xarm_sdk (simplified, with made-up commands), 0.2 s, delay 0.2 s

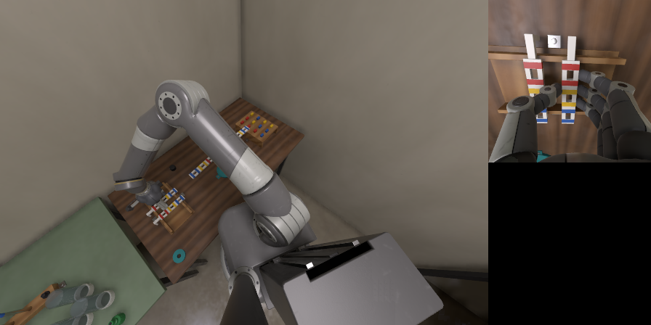R 388 440 46, 2 1 -100, 89 46 2, 24, tips 0 -25 176, 30 23 179, 0 23 178, -30 23 178. Base. Camera 3 133 869, 47 -18 -86, -36 -93 0
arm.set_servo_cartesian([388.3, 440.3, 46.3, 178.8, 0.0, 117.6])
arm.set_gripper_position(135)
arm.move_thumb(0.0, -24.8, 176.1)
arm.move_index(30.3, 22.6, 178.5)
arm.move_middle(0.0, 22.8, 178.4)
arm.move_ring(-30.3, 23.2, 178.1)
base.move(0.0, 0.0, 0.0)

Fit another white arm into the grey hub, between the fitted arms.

arm.set_servo_cartesian([388.4, 440.4, 62.8, 178.8, 0.0, 117.5])
arm.set_gripper_position(42)
arm.move_thumb(0.0, -4.8, 168.1)
arm.move_index(30.3, 12.4, 174.4)
arm.move_middle(0.0, 12.8, 175.4)
arm.move_ring(-30.3, 13.0, 174.9)
base.move(0.3, 0.0, 0.0)
